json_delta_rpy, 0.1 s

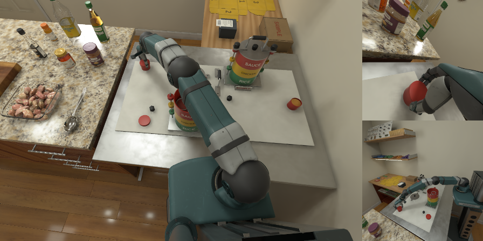R 778 325 58, 0 0 -100, 92 39 0, 54, tips 15 12 125, 24 81 126, 6 81 125. Base. Head -4 62. Camera 4 168 764, 46 -3 -88, -7 -100 0

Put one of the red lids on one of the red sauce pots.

{"arm": {"position": {"x": 0.0, "y": 0.0, "z": 1.1}, "grip": 0.41, "thumb": {"thumb_x": -1.3, "thumb_y": -9.5, "thumb_z": 1.0}, "index": {"index_x": 0.1, "index_y": 4.9, "index_z": 1.1}, "middle": {"middle_x": 0.0, "middle_y": 4.1, "middle_z": 1.0}}}
